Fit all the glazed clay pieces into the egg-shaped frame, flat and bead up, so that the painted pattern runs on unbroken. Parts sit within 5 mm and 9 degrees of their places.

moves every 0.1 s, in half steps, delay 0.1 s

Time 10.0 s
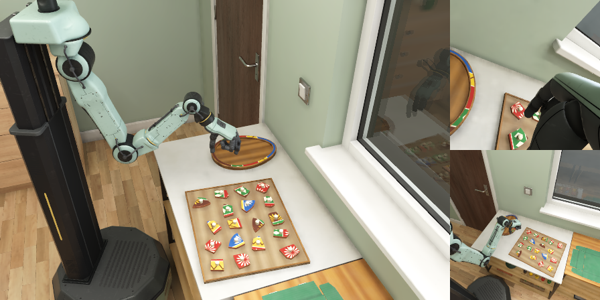C537 R500779603499600501599501486052t520503649i520596650m508552590r487548579e397766601

R552564402499504498500t500509500i500489500
R553556404t500510500i500489500
R551548405t500511500i501489500
R544536418498502496500t500511500i500495500
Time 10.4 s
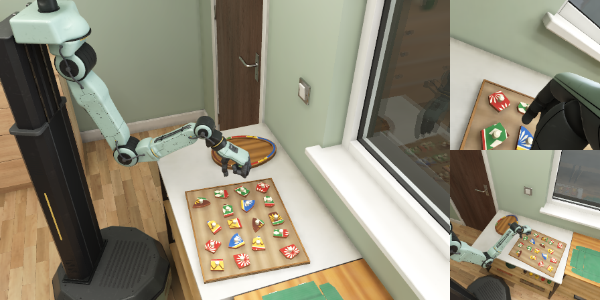C537 R511792582499600501599501485034t519514649i520583650m508552589r487548579e402765595

R537524432498504496500t500511500i500495500
R525514452t500511500i500496500
R516508470t500511500
R509508487t500511500
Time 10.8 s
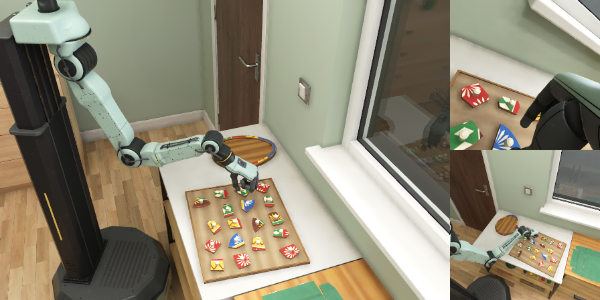C537 R517796571500600501599500483018t519528649i521577650m508552589r487548579e407763591

R504508498t501508498i502490497m500500499r500500499
R500508500t500499500i500500499m500500501r500500501
Rt500501500i500502500r500500501
R500500500t500505499i500498500m500500499r500501500
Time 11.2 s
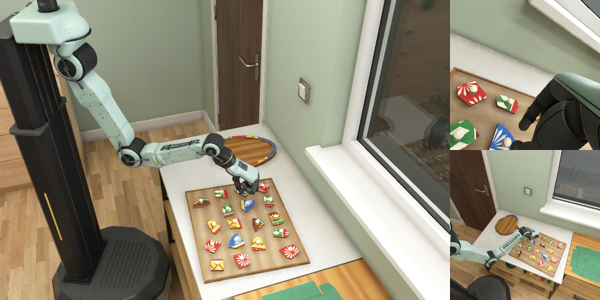C537 R518798570500600500599500483012t520533648i521575649m508552590r487548580e406763591

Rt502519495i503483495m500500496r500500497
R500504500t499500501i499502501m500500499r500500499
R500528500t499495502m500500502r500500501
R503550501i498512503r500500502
